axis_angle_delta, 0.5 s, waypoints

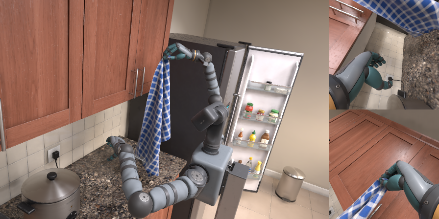R 407 -138 1701, 76 39 -52, 33 45 83, 0, tips 15 44 124, 23 50 126, 5 48 126, -13 47 121, -27 49 109. L 489 150 1243, 63 -9 -77, -37 84 -39, 63, tips 15 -8 124, 21 -85 126, 4 -86 125, -13 -86 122, -28 -88 109. Camera -118 1004 1886, 37 -86 -35, -89 -43 14

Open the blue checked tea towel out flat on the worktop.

right position: 0.0 0.0 0.0; thumb: 0.6 3.7 -2.3; index: -0.5 -2.4 -1.2; middle: 0.0 -1.3 -0.8; ring: 0.0 0.1 0.0; little: -0.1 0.1 0.0
left position: 0.0 0.0 0.0; gripper: 6.2; thumb: 0.0 0.1 0.0; index: 0.0 0.0 0.0; ring: -0.1 -0.1 0.0; little: 0.0 0.0 0.0
